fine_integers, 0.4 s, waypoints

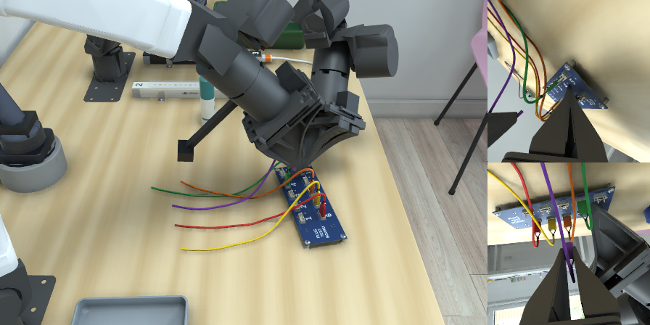R 395 -66 84, 67 15 -73, -22 98 -1, 11. L 412 -17 21, -15 -74 -66, 73 37 -58, 0. Camera 329 -578 514, 1 76 -65, 100 0 1
39511,-6607,8392,-2681,23739,953,1146,41178,-1698,2115,11668,24205,-11810,0

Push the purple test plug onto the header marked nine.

40873,-5543,9563,-2715,23668,961,754,41052,-1241,2742,11797,24344,-11834,0
